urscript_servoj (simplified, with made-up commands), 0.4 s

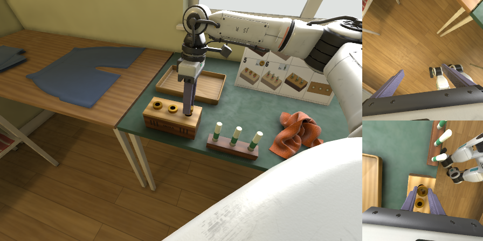R joints 90 51 -87 90 -80 93 -2, 476 -264 912, -11 13 -99, -65 74 17, 35. L joints 107 64 -87 112 104 -104 50, 399 300 1013, 0 0 -100, 0 -100 0, 128. Torso joints 324. Base. Head -30 48. Camera 138 -40 1291, 58 -34 -74, -50 -87 0
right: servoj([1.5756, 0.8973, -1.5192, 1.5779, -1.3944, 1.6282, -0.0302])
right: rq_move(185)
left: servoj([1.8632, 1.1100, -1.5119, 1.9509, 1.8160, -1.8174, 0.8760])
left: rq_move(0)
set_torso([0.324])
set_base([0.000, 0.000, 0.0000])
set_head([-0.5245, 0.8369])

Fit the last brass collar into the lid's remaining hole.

right: servoj([1.5677, 0.9020, -1.5208, 1.5772, -1.3997, 1.6214, -0.0382])
right: rq_move(201)
set_base([0.000, 0.000, 0.0001])
